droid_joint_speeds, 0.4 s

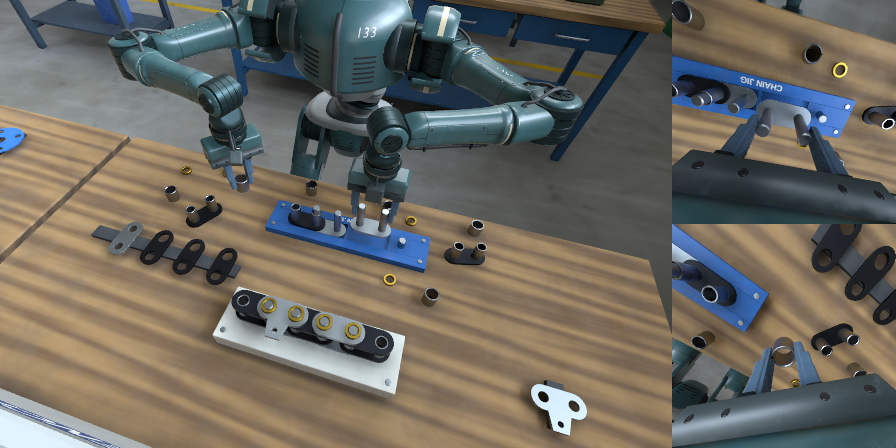R joints 89 38 -83 109 -89 96 22, 425 -132 111, 1 0 -100, 75 -66 0, 28. L joints 97 45 -93 111 -84 91 -114, 424 173 111, -1 1 -100, -1 100 1, 67. Torso joints 374. Base. Camera 908 215 673, -60 -15 -78, -29 96 4

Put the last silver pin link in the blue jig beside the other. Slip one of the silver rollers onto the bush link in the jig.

[0.01, -0.08, 0.00, -0.02, 0.01, 0.02, 0.01, 0.83, -0.12, 0.01, -0.06, 0.01, -0.13, -0.10, 0.00, 0.48, 0.000, 0.000, 0.000, 0.000]
